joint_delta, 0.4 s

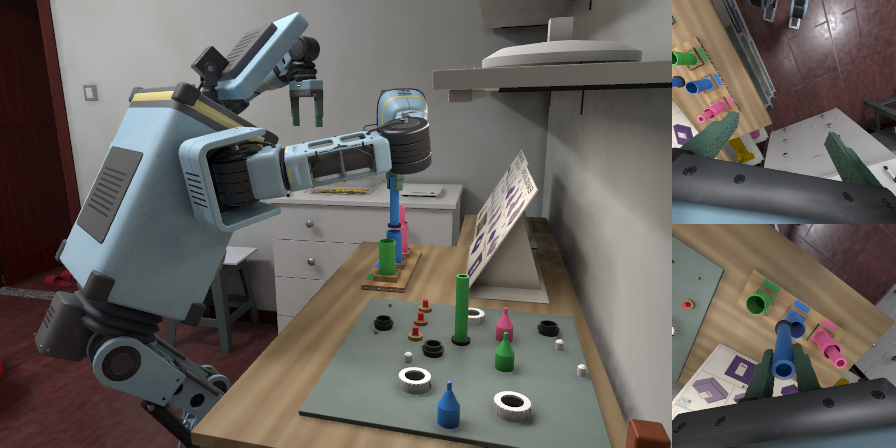R joints 130 38 -82 94 99 -104 65, 535 -204 246, 0 0 -100, 15 99 0, 23. L joints 146 24 -76 84 113 -115 68, 484 120 403, 0 0 -100, 0 100 0, 110. Torso joints 356. Base. Camera -384 -1179 476, 58 78 -24, 80 -60 -3

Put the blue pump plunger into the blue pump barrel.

R492457495452484512491477 B500500500
